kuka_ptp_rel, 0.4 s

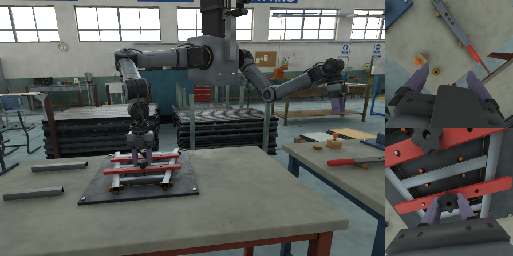R joints 92 116 -114 96 -68 -3 114, 155 -677 60, 0 0 -100, 70 71 0, 42. L joints 44 -11 -10 75 -2 -106 17, 658 77 208, 24 -7 -97, -1 -100 7, 94. Torso joints 490. Base. Camera 858 -1142 409, -66 71 -25, 74 68 -2

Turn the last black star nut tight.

R: PTP_REL {A1 4.44, A2 0.91, A3 -1.66, A4 -0.33, A5 -2.42, A6 -1.73, A7 30.76}
R: GRIP(57.5)
